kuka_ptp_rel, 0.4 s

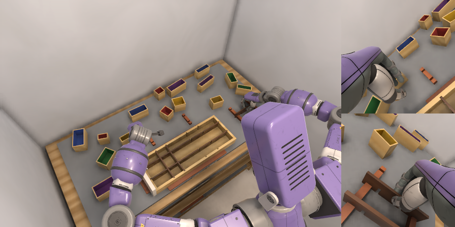R joints 127 64 -114 88 86 -36 12, 594 -337 55, 0 0 -100, 96 28 0, 1, tips 16 41 123, 21 57 123, 4 56 121, -10 40 67. L joints 128 66 -92 104 72 -66 41, 572 298 185, -1 0 -100, -100 0 1, 14, tips 14 -28 124, 21 -56 125, 4 -57 126, -10 -40 66. Torso joints 388. Base. Camera 41 379 1104, 53 -23 -81, -40 -92 0

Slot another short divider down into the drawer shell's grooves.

R: PTP_REL {A1 5.18, A2 1.10, A3 1.11, A4 3.80, A5 -1.75, A6 -6.43, A7 5.12}
R: GRIP(0.0)
L: PTP_REL {A1 -0.64, A2 0.00, A3 -0.35, A4 -0.04, A5 -0.36, A6 0.59, A7 0.18}
L: GRIP(14.2)
SET_torso({t1 4.2})
